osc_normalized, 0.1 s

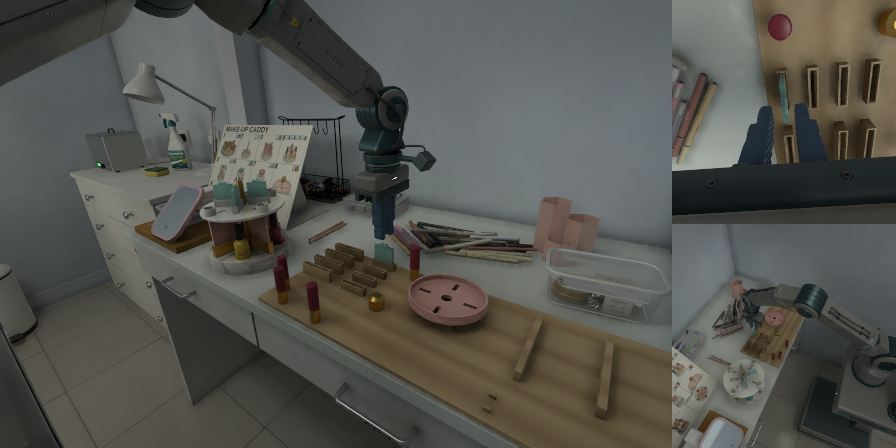R 686 -68 93, 1 -1 -100, -100 6 -1, 18. Base. Camera 177 -368 349, 72 59 -37, 61 -79 -7

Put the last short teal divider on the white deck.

[0.006, 0.004, -0.064, 0.000, 0.000, 0.000, 0.67, 0.000, 0.000, 0.000]
